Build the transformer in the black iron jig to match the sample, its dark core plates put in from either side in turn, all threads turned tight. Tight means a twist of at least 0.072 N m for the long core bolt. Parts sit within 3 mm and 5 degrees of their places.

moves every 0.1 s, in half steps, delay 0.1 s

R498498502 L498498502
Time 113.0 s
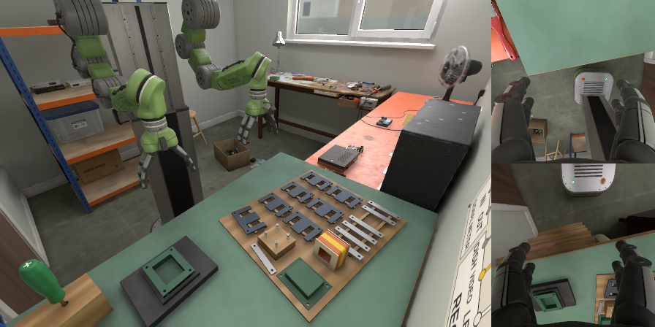C533 R436601392500600500583500555126t518426647i518574647m482574647r482426647e384553447 L508600455500600500417500445126t518574647i518426647m482426647r482574647e457555511

Le502508498
hold
hold
hold
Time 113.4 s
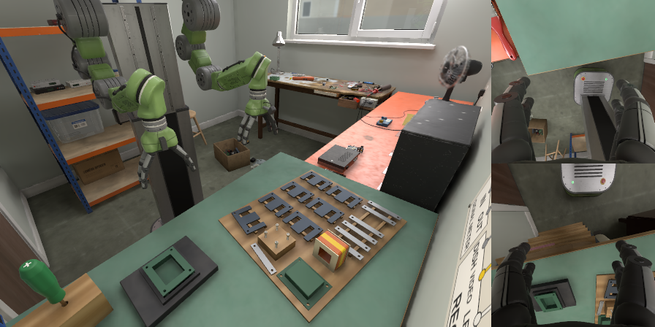C533 R436600392500600500583500555126t518426647i518574647m482574647r482426647e384553447 L508600455500600500417500445126t518574647i518426647m482426647r482574647e458556510

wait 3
B501501503
B504505510
B508511522
B513516534
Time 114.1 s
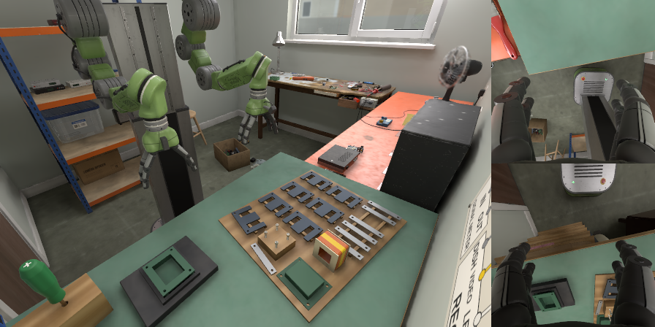C533 R438600392500600500583500556126t518426647i518574647m482574647r482426647e386553447 L509600456500600500417500444126t518574647i518426647m482426647r482574647e459556511

B517521544
B520526553
L506502501 B523531562
B525534569
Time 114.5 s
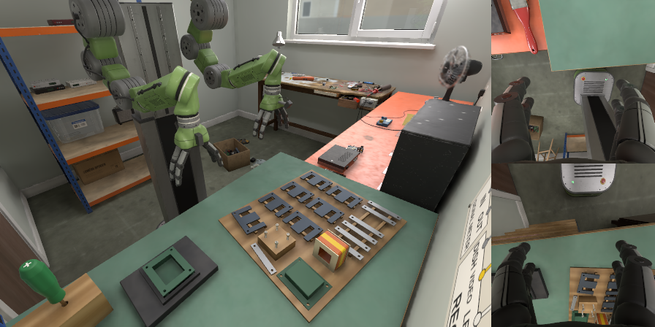C533 R467600398500600500573500568126t518426647i518574647m482574647r482426647e411553444 L528600471500600500427500432126t518574647i518426647m482426647r482574647e472556520

B526537574
R500498504 B527538577
B528539578
B528539579
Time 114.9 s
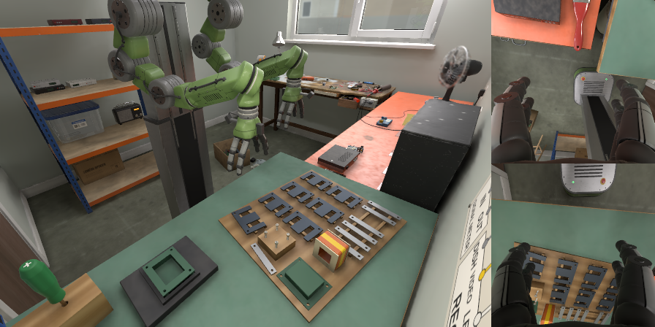C533 R504601412500600500559500581126t518426647i518574647m482574647r482426647e435553446 L549600496500600500441500419126t518574647i518426647m482426647r482574647e482556531

B527538577
B525535572
B524533566
B522529559
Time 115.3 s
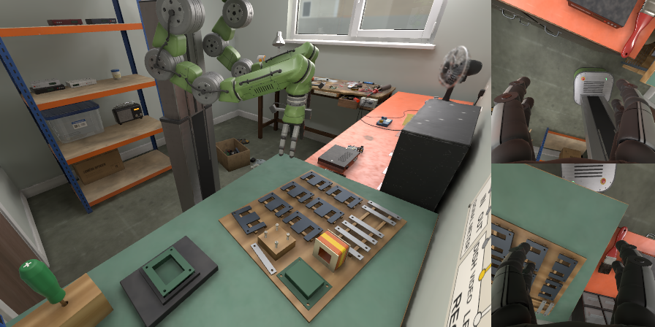C533 R542601438500600500539500592126t518426647i518574647m482574647r482426647e467553455 L567601530500600500461500408126t518574647i518426647m482426647r482574647e494556548

B519525551
B515520541
B511514530
B506508518
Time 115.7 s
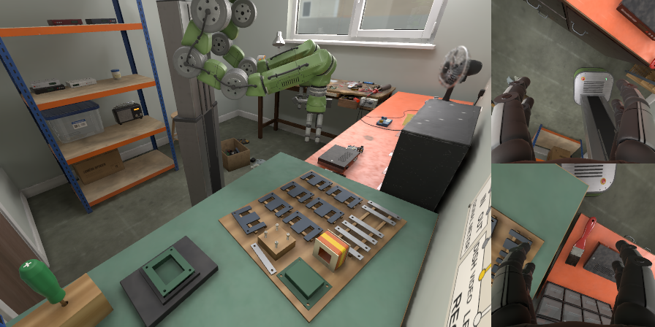C533 R564600461500600500524500597126t518426647i518574647m482574647r482426647e488553465 L574601555500600500476500403126t518574647i518426647m482426647r482574647e499556562

hold
hold
hold
hold
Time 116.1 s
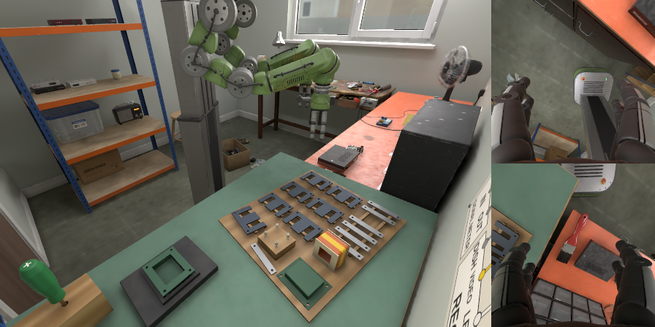C533 R567600465500600500521500598126t518426647i518574647m482574647r482426647e491553468 L575600560500600500479500402126t518574647i518426647m482426647r482574647e499556565

hold
hold
hold
hold
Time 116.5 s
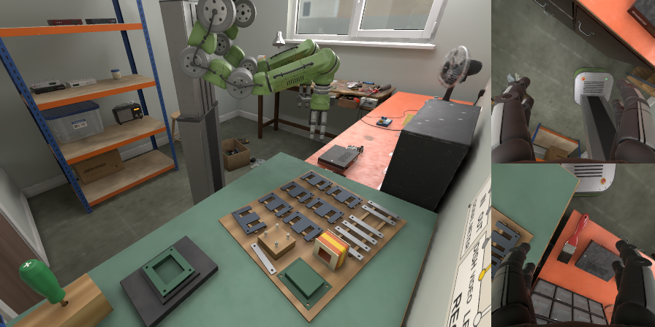C533 R567601465500600500521500598126t518426647i518574647m482574647r482426647e492553467 L575600560500600500479500402126t518574647i518426647m482426647r482574647e500556564

hold
hold
R498500500 L498500500
R500510500e502510500 L500510500e502510500
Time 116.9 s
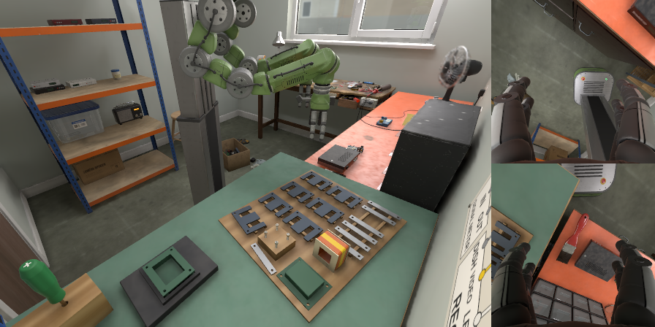C533 R567600465500600500521500598126t518426647i518574647m482574647r482426647e492553468 L575600560500600500479500402126t518574647i518426647m482426647r482574647e500556564

R500524500e500526500 L500524500e500526500
R498540500e500540500 L498540500e500540500
R498550500e498548500 L496550500e498546500
R496554500e498550500 L496554500e498550500
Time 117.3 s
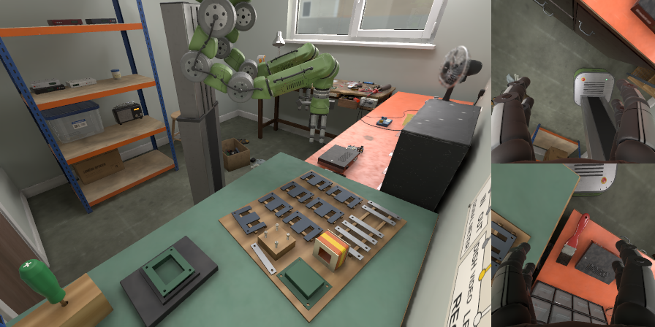C533 R567606465500600500521500598126t518426647i518574647m482574647r482426647e492558467 L575606560500600500479500402126t518574647i518426647m482426647r482574647e500561564

R498548500e500548500 L498550500e500550500
R498542502e500546500 L498542500e502546500
R498542502e500544500 L498542500e500544500
R498538500e500540500 L498536500e502540500
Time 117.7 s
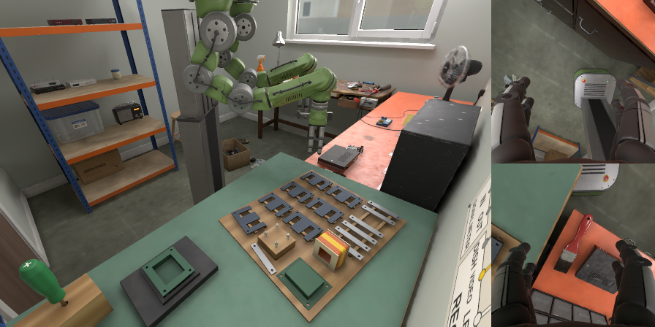C533 R567617465500600500521500598126t518426647i518574647m482574647r482426647e491569468 L575617560500600500479500402126t518574647i518426647m482426647r482574647e500572564

R498524500e502530500 L498522500e502530500
hold
L498500502
hold
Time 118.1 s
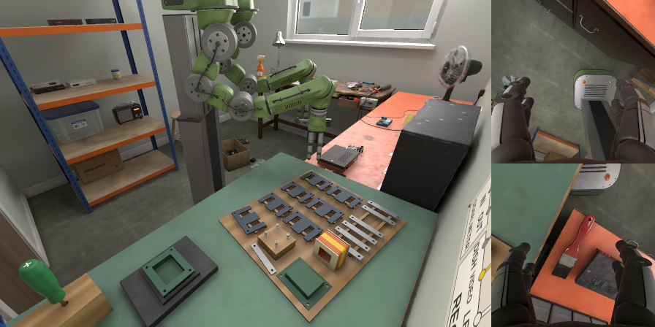C533 R567622465500600500521500598126t518426647i518574647m482574647r482426647e492575468 L575622559500600500479500402126t518574647i518426647m482426647r482574647e500578564

R498500500
hold
R498490498t500504500i500496500m500496500r500504500 L500502500
R497468494500502500500t500510500i500490500m500490500r500510500 L502504498
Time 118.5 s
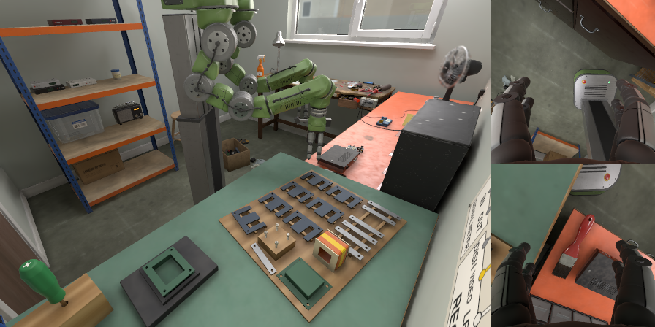C533 R567622465500600500521500598126t518426647i518573647m482574647r482427647e492575467 L575622560500600500479500402126t518574647i518426647m482426647r482574647e500578564

R494454473500514500500t500512500i500489500m500489500r500511500e505488494 L506506499
R486464430500536500500t500510500i500489500m500489500r500511500e503494488 L512510499
R481478394500556500500t500507500i500489500m500489500r500511500 L516516499
R477486377500564502500t500505500i500489500m500489500r500511500 L522520498
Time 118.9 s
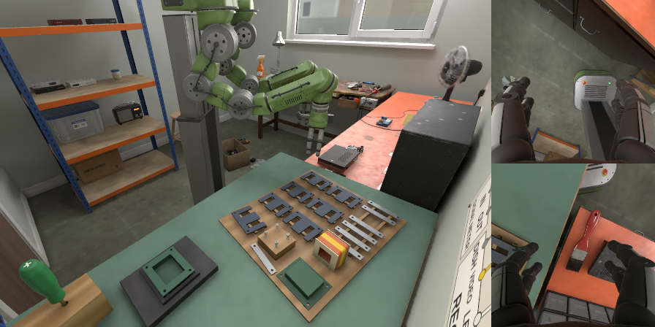C533 R565614452500600500544499590101t518441647i518558647m482558647r482442647e492573465 L577625560500600500479500402126t518574647i518426647m482426647r482574647e503580564

R477488373500566502500t500505500i500489500m500489500r500511500 L526524496
R475488371498568500500t500506500i500496500m500496500r500504500 L528526499
R475488371498568500500t500507500i500496500m500496500r500504500 L526526498
R475488371498568502500i500500499m500500499r500499500e522488458 L526526498
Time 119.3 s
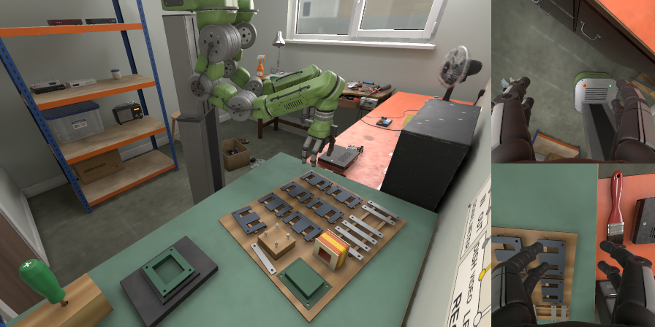C533 R561612428500600501578499563086t518447647i518549647m482549647r482451647e494572460 L583630559500600500479500402126t518574647i518426647m482426647r482574647e507581564

R475488373498566502500t500502500i500490499m500490499r500510499 L524524498
R475486373498566500500t500498500i500499500m500499500r500500499 L522520500
R475486371498568500500t500503499i500499500m500499500r500501499e528488436 L516514499
R475486371496568500500i500502500m500502500r500498500e528484430 L510510499
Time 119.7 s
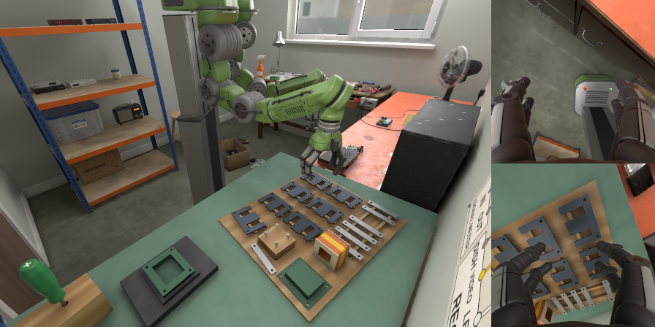C533 R555609397500600501599500512079t518451647i518545647m482545647r482454646e500569446 L589635559500600500479500402126t518574647i518426647m482426647r482574647e513583564

R475486371496566500500 L506504499
R477486373498566500500t500501500
R477486373498568500500
R475486373496568500500 L498500502
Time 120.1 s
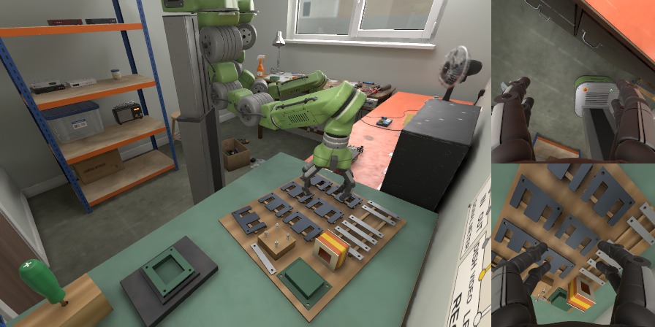C533 R551607373500600501595501469076t518454646i518546646m482546646r482454646e505566433 L590636558500600500479500402126t518574647i518426647m482426647r482574647e513584564

R475486373496566500500
R479486380496564500500
R481490396496556500500
R486504428496538498500e504470452
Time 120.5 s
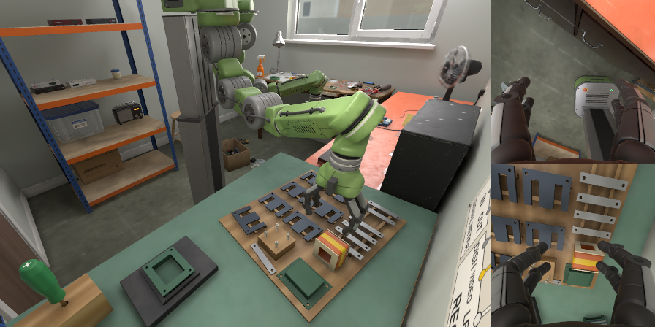C533 R546605344499600502567502425076t518454646i518546646m482546646r482454646e509558409 L590636558500600500479500402126t518574647i518426647m482426647r482574647e513584564

R491512461496522498500e500486476 Le502496500
hold
R498500500
hold
